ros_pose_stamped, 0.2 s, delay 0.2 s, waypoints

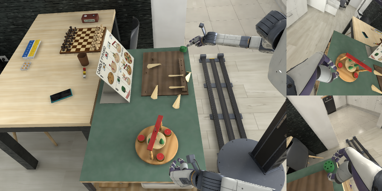R 132 -758 89, 62 -48 -62, -73 -63 -25, 44, tips 15 17 125, 24 76 125, 7 76 125, -10 40 67, -22 39 60. L 621 37 194, -28 -77 -57, -91 3 41, 0, tips 15 -37 124, 16 -57 126, 6 -44 74, -10 -40 66, -22 -39 59. Base. Camera 810 367 1084, -16 -62 -77, -94 34 -9
right_pose: {position: {x: 0.1318, y: -0.7583, z: 0.0894}, orientation: {x: 0.793, y: -0.424, z: 0.432, w: 0.071}}
right_gripper: {position: 0.0436}
right_thumb: {thumb_x: 0.0147, thumb_y: 0.0175, thumb_z: 0.1247}
right_index: {index_x: 0.0240, index_y: 0.0759, index_z: 0.1252}
right_middle: {middle_x: 0.0066, middle_y: 0.0763, middle_z: 0.1252}
right_ring: {ring_x: -0.0101, ring_y: 0.0399, ring_z: 0.0666}
right_little: {little_x: -0.0216, little_y: 0.0387, little_z: 0.0599}
left_pose: {position: {x: 0.6206, y: 0.0373, z: 0.1937}, orientation: {x: 0.678, y: -0.571, z: 0.158, w: 0.435}}
left_gripper: {position: 0.0000}
left_thumb: {thumb_x: 0.0152, thumb_y: -0.0366, thumb_z: 0.1245}
left_index: {index_x: 0.0162, index_y: -0.0574, index_z: 0.1258}
left_middle: {middle_x: 0.0060, middle_y: -0.0436, middle_z: 0.0738}
left_ring: {ring_x: -0.0098, ring_y: -0.0402, ring_z: 0.0659}
left_little: {little_x: -0.0216, little_y: -0.0388, little_z: 0.0594}
base: {forward: 0.0000, left: 0.0000, turn_left: 0.000}

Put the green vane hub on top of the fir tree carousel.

right_pose: {position: {x: 0.1278, y: -0.7737, z: 0.0700}, orientation: {x: 0.779, y: -0.439, z: 0.440, w: 0.083}}
right_gripper: {position: 0.0437}
right_thumb: {thumb_x: 0.0148, thumb_y: 0.0168, thumb_z: 0.1247}
right_index: {index_x: 0.0239, index_y: 0.0754, index_z: 0.1252}
right_middle: {middle_x: 0.0065, middle_y: 0.0761, middle_z: 0.1251}
right_little: {little_x: -0.0213, little_y: 0.0387, little_z: 0.0600}
left_pose: {position: {x: 0.6204, y: 0.0375, z: 0.1943}, orientation: {x: 0.677, y: -0.572, z: 0.158, w: 0.435}}
left_gripper: {position: 0.0006}
left_thumb: {thumb_x: 0.0151, thumb_y: -0.0367, thumb_z: 0.1245}
left_index: {index_x: 0.0160, index_y: -0.0570, index_z: 0.1257}
left_middle: {middle_x: 0.0058, middle_y: -0.0434, middle_z: 0.0734}
left_ring: {ring_x: -0.0099, ring_y: -0.0402, ring_z: 0.0654}
left_little: {little_x: -0.0214, little_y: -0.0387, little_z: 0.0593}
base: {forward: -0.0001, left: -0.0004, turn_left: 0.000}
